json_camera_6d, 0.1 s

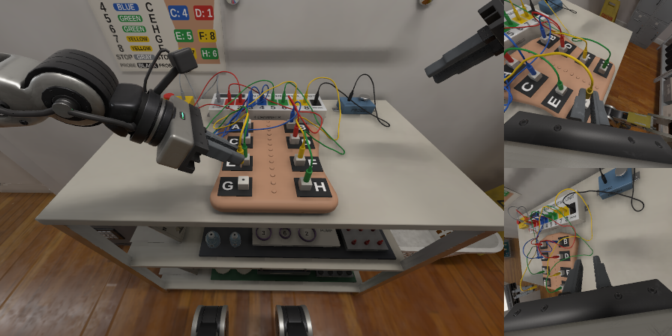R 362 -186 356, -44 32 84, 90 20 39, 20. L -30 -24 323, 73 29 62, 29 68 -67, 10. Base. Head 0 46. Camera 345, 0 -70 -72
{"right": {"position": [0.362, -0.186, 0.356], "rotation": [0.043, -0.927, 0.373, 0.897, 0.201, 0.394], "gripper": 0.020}, "left": {"position": [-0.030, -0.024, 0.323], "rotation": [0.614, -0.669, -0.418, 0.291, 0.685, -0.668], "gripper": 0.010}, "base": [0.000, 0.000, 0.000], "head": [-0.001, 0.801]}

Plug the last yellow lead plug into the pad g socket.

{"right": {"position": [0.362, -0.186, 0.356], "rotation": [0.044, -0.927, 0.372, 0.897, 0.200, 0.393], "gripper": 0.020}, "left": {"position": [-0.028, -0.014, 0.331], "rotation": [0.612, -0.670, -0.420, 0.292, 0.685, -0.668], "gripper": 0.000}, "base": [0.000, 0.000, 0.000], "head": [-0.002, 0.800]}
